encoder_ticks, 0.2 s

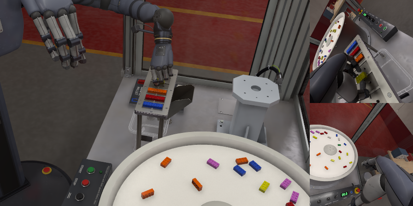R joints 118 10 -80 65 -102 94 -126, 611 -11 1380, 0 0 -100, 100 0 0, 96, tips 15 -12 123, 21 106 124, 4 106 125, -13 107 122, -28 104 102. L joints -26 62 29 104 91 -68 -62, 410 467 974, 15 11 -98, -58 81 0, 13, tips 17 -27 107, 18 -67 108, 7 -43 74, -10 -40 66, -21 -40 59. Torso joints 782. Base. Camera 1146 -297 1721, -55 56 -62, 68 73 6
3392,2164,1141,2789,892,3118,611,96,15,-12,123,21,106,124,4,106,125,-13,107,122,-28,104,102,1757,2751,2376,3236,3088,1279,1345,13,17,-27,107,18,-67,108,7,-43,74,-10,-40,66,-21,-40,59,782,0,0,2048

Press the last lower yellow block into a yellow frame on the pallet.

3392,2164,1141,2789,892,3118,611,96,15,-12,123,21,106,124,4,106,125,-13,107,122,-28,104,102,1757,2750,2376,3236,3088,1279,1345,5,17,-32,107,18,-62,108,7,-43,74,-10,-40,66,-21,-40,60,782,0,0,2048
